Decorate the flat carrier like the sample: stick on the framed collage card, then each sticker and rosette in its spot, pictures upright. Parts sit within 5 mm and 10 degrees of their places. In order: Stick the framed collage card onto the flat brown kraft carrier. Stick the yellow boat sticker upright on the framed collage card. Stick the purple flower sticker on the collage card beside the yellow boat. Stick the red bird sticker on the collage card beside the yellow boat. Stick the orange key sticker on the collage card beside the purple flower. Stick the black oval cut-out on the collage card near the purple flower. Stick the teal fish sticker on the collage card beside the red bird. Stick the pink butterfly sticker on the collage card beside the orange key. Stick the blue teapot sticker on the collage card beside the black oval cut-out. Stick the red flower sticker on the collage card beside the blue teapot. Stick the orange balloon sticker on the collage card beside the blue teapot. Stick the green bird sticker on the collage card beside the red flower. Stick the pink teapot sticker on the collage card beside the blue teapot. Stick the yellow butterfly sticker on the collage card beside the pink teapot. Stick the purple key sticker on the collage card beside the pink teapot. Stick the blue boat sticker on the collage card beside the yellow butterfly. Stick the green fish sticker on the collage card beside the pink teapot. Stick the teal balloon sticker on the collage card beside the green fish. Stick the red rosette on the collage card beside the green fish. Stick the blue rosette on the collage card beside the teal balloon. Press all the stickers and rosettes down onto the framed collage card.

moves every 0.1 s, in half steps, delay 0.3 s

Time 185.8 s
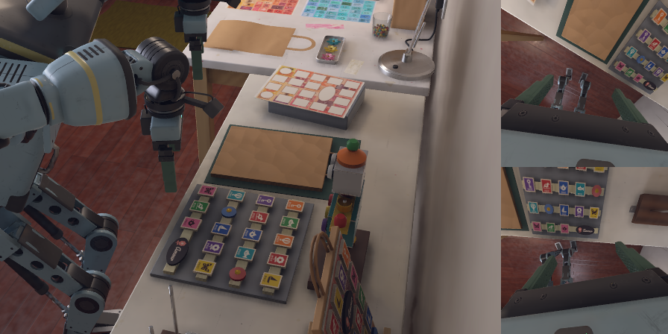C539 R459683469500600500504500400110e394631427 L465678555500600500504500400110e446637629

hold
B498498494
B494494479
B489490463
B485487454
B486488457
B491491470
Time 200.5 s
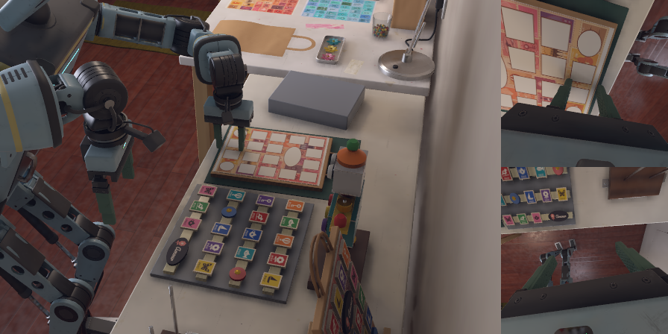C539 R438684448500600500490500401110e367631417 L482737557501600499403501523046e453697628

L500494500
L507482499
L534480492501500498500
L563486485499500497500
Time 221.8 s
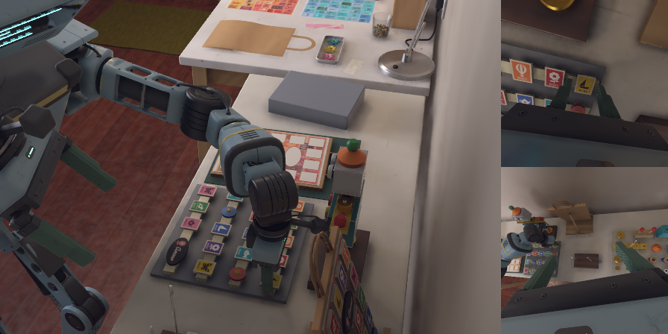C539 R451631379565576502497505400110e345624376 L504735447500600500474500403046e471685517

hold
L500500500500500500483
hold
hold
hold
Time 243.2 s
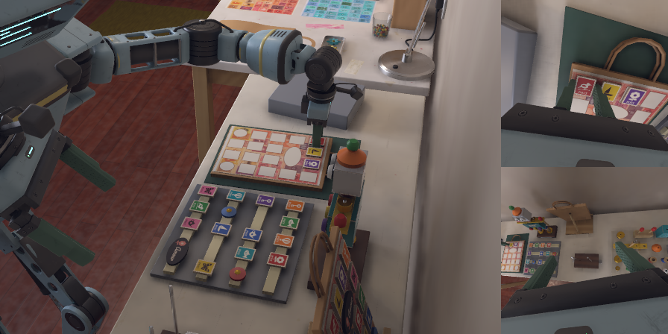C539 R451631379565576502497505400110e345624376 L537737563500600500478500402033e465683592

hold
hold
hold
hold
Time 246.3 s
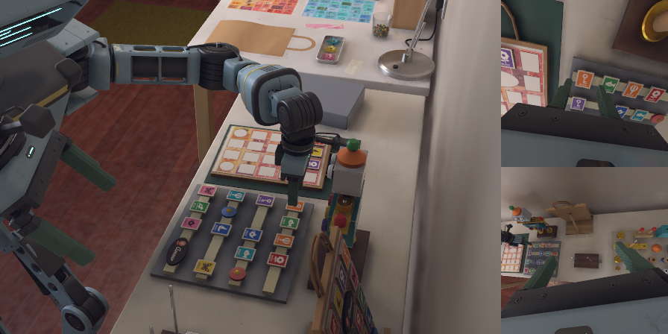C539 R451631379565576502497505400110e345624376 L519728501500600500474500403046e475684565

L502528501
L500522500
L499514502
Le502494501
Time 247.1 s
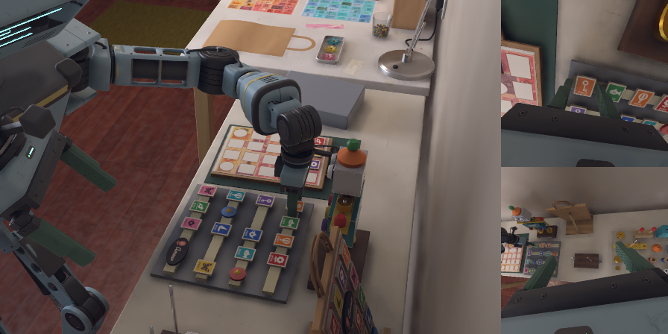C539 R451631379565576502497505400110e345624376 L519736501500600500474500403046e475687565

hold
hold
hold
L500500500500500500494
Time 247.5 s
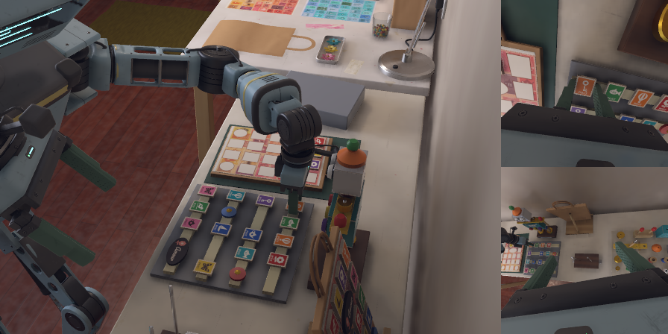C539 R451631379565576502497505400110e345624376 L519736501500600500474500403033e475687565

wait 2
L500492500
L500482500
L502470505
L506464516
L515468537
L522480557500498500500
L529490575500496500500
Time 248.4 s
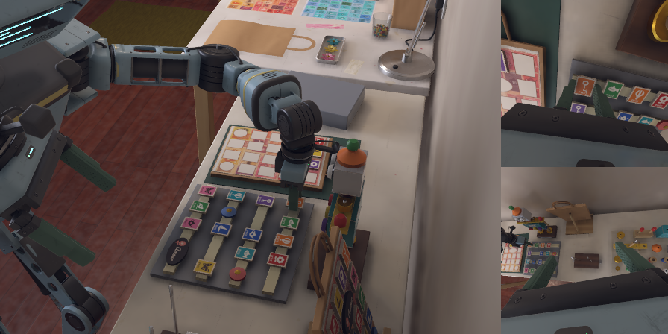C539 R451631379565576502497505400110e345624376 L519732502500600500474500403033e475685565

L531498582502496501500
L529506575502496501500
L525510560
L516512539500498500500
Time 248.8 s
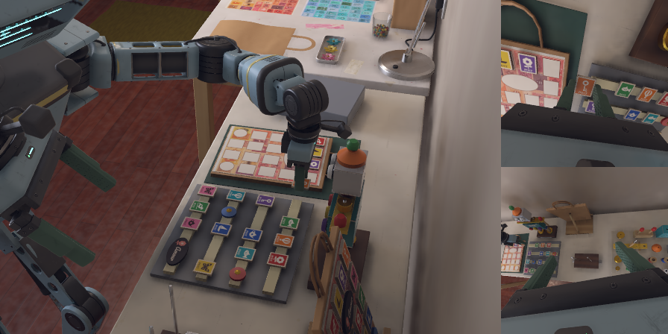C539 R451631379565576502497505400110e345624376 L523727513500600500475500403033e474683572

L508510518
L502506505
hold
hold
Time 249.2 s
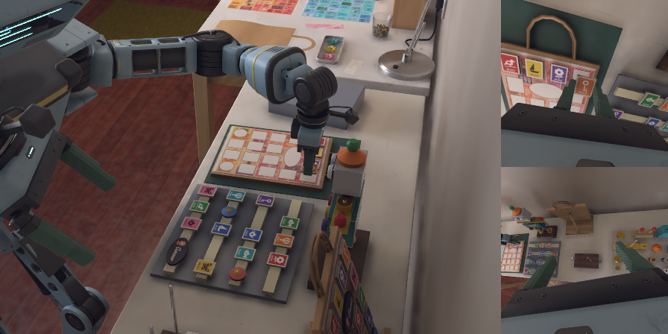C539 R451631379565576502497505400110e345624376 L528729526500600500477500403033e472683578

L498512499
L498524499e499502502
L497530501e498502504
L499526502
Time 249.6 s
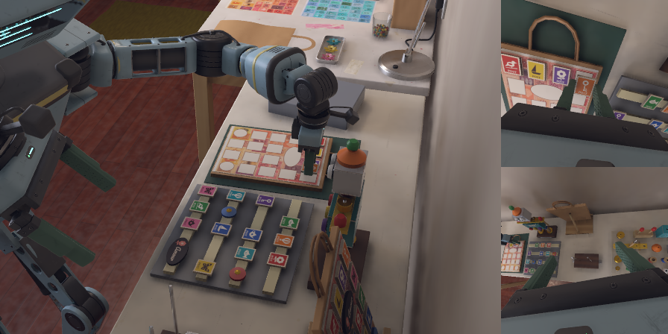C539 R451631379565576502497505400110e345624376 L529730527500600500478500403033e471683579

L500520500
L500512500
hold
L500504500
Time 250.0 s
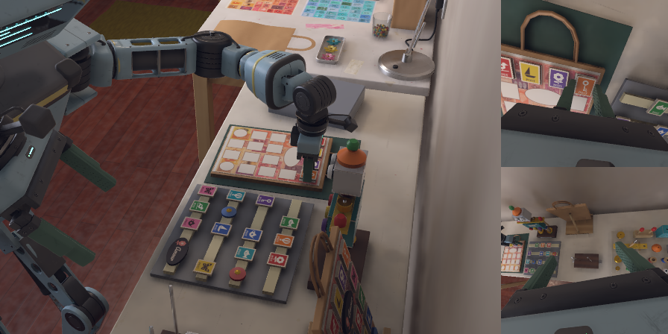C539 R451631379565576502497505400110e345624376 L528736527500600500478500403033e471684579

L500502500
L500500500500500500510
L500500500500500500504
hold
hold
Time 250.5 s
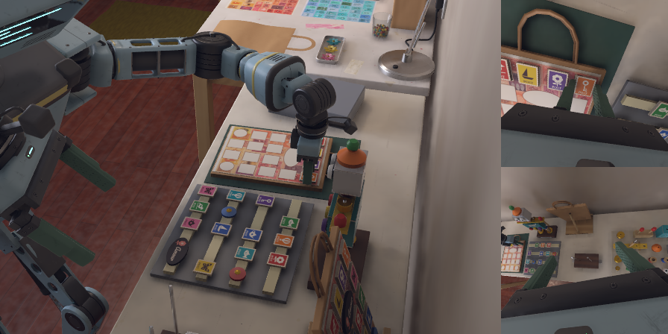C539 R451631379565576502497505400110e345624376 L528737527500600500478500403033e471685579

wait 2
L500490500
L500478500
L495464496
L486454488500500500506
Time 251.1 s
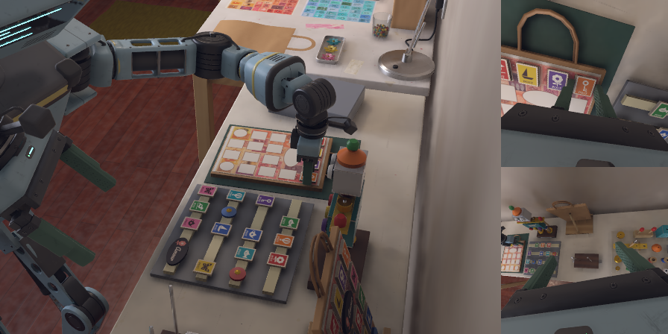C539 R451631379565576502497505400110e345624376 L528737527500600500478500403037e471685579

L467462471
L447478456500500500513
L431492443500502500500
L421498435500502500519
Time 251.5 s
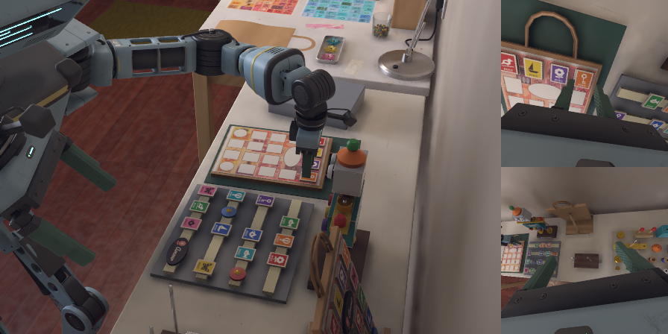C539 R451631379565576502497505400110e345624376 L527729526500600500478500403037e471683580

L418500431e506500485
L418500431499502502507
L418498431
L414500430499500502507
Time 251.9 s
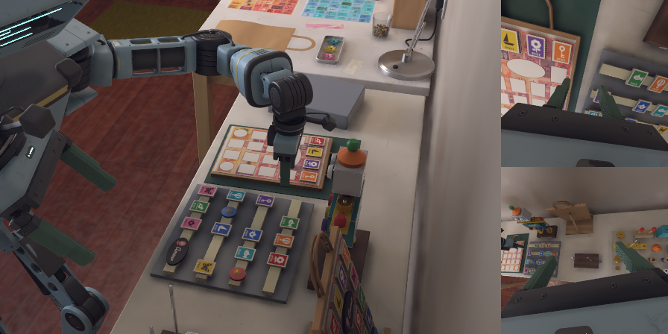C539 R451631379565576502497505400110e345624376 L513726514501600500477500403056e471683579

L416500430500500500500
L418500431500502500506
L420500432
L419500434499502502507e508504438
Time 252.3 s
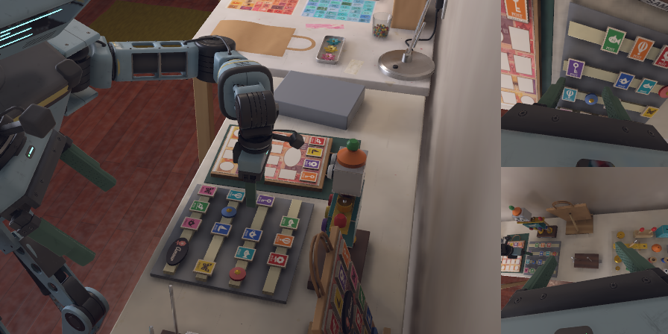C539 R451631379565576502497505400110e346624376 L494726499500600500476500403070e474685572

L417500433e507502431
L419500434500502500507e504506428
L424504438500502500500e503496430
L431504441e502482434
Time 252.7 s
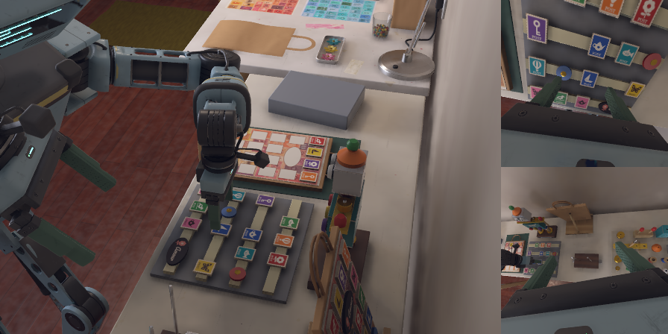C539 R451631379565576502497505400110e345624376 L477727484500600500475500403083e476687560

L452506460
L474506478
L490506494
L498502499
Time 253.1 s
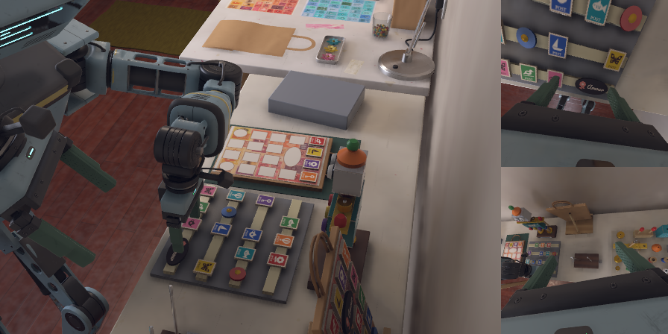C539 R451632379565576502497505400110e346624376 L460727470500600501474501403090e477685544

hold
hold
L502514501
L501528503
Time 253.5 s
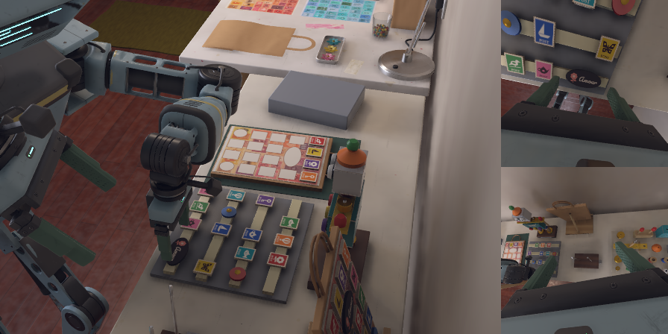C539 R451631379565576502497505400110e345624376 L456728467500600500474500403090e477686541

L498532504
L499530502
L500522500
L500514500
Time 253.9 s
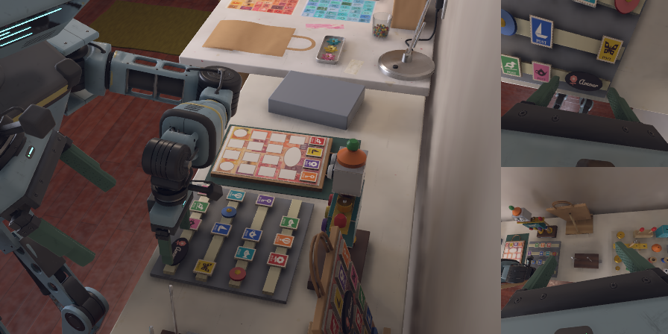C539 R451631379565576502497505400110e345624376 L457732467500600500474500403090e476687541

hold
hold
L500500500500500500483
hold
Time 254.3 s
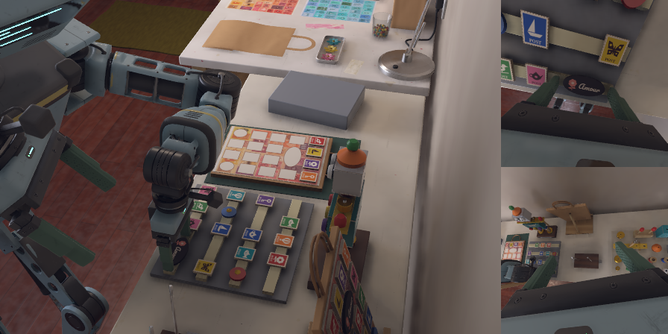C539 R451631379565576502497505400110e345624376 L457736467500600500474500403090e476690542

hold
hold
hold
L500500500498500499495
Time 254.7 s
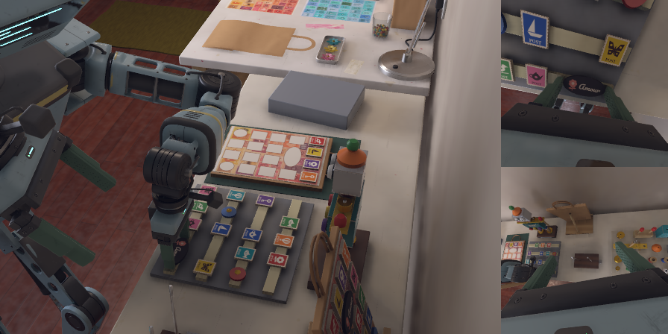C539 R451631379565576502497505400110e345624376 L457736468500600500474500403077e476690542

hold
hold
L500490500
L502480501
L508468508
